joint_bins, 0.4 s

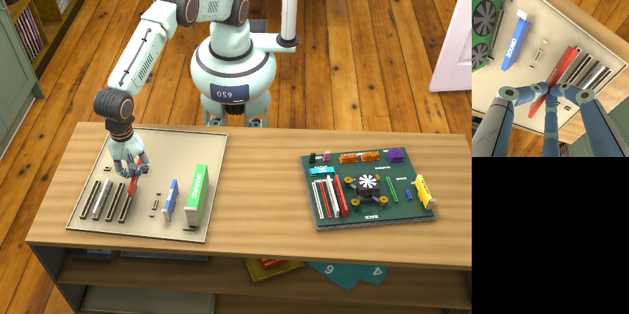R joints 19 51 56 1 69 73, 624 -217 158, 0 -1 -100, -4 -100 1, 0, tips 0 -12 145, 5 4 144, -4 4 145. Torso joints 320. Base. Camera 1472 191 1176, -67 -9 -74, -9 100 -4

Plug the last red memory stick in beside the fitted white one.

99 107 167 126 109 149 101 128 128 128 128 128 128 128 128 128 128 128 128 128
